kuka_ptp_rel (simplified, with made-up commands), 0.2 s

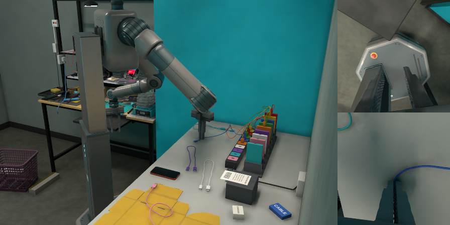R joints 37 38 -75 103 46 -80 38, 464 -196 835, 0 0 -100, 42 -91 0, 3. L joints 40 -11 143 112 152 81 124, 85 328 736, -4 -23 -97, 99 -16 0, 40. Torso joints 937. Base. Camera -393 -1644 1605, 38 86 -35, 91 -41 0

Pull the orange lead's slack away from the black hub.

R: GRIP(5.2)
